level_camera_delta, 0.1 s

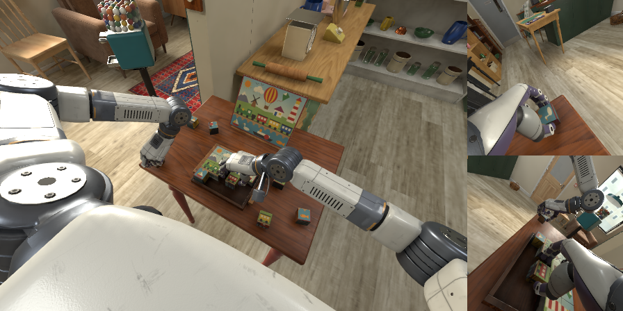R -4 581 329, -18 98 10, -85 -21 48, 48, tips 15 15 124, 24 78 125, 6 78 125, -10 41 60, -22 40 55. L -287 593 420, -21 97 16, 61 0 79, 34, tips 15 -22 124, 24 -71 126, 6 -71 125, -9 -40 64, -21 -39 58. Camera 628, 0 81 59, 100 0 0

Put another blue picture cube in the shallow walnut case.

R495496502509500516499t500500500i500500500m500501500r500500504l500500503 L500474500500500500485t501486497i499509498m500507498r500500497l501500497
